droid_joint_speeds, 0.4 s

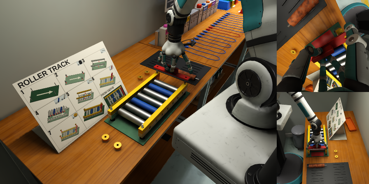R joints 22 28 115 -1 38 -123, 504 -175 123, 0 -1 -100, -20 98 -1, 10, tips 0 -14 147, 89 -29 145, 7 10 146, -7 10 147, -89 -29 145. Torso joints 780. Base. Camera -41 501 662, 60 -50 -63, -65 -76 -1

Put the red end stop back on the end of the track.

[0.00, 0.01, 0.01, 0.00, -0.02, 0.00, 1.00, 0.000, 0.000, 0.000, 0.000, 0.000, 0.000, 0.003, -0.003, 0.000, -0.003, -0.001, 0.000, 0.000, 0.000, 0.000, 0.000, 0.000, 0.000, 0.000]
